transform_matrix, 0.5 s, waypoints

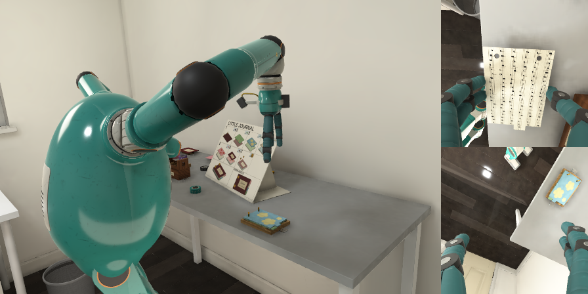R 311 -384 325, 0 0 -100, 68 73 1, 126, tips 0 -75 146, 12 74 147, -12 74 147. L 184 558 39, -5 -2 -100, 96 26 -5, 83, tips 0 52 145, 12 -48 146, -12 -48 147. Base. Camera -166 -1067 539, 43 87 -24, 89 -45 -6
right matrix: -0.730 0.684 0.005 0.311 0.684 0.730 0.003 -0.384 -0.001 0.006 -1.000 0.325; gripper: 0.126; thumb: 0.000 -0.075 0.146; index: 0.012 0.074 0.147; middle: -0.012 0.074 0.147
left matrix: -0.264 0.963 -0.047 0.184 0.965 0.264 -0.016 0.558 -0.003 -0.050 -0.999 0.039; gripper: 0.083; thumb: 0.000 0.052 0.145; index: 0.012 -0.048 0.146; middle: -0.012 -0.048 0.147
base: 0.000 0.000 0.000

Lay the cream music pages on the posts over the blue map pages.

right matrix: -0.730 0.684 0.005 0.311 0.684 0.730 0.004 -0.384 -0.001 0.006 -1.000 0.325
left matrix: -0.263 0.964 -0.048 0.213 0.965 0.263 -0.017 0.478 -0.004 -0.051 -0.999 0.090; gripper: 0.068; thumb: 0.000 0.048 0.145; index: 0.012 -0.045 0.147; middle: -0.012 -0.044 0.147
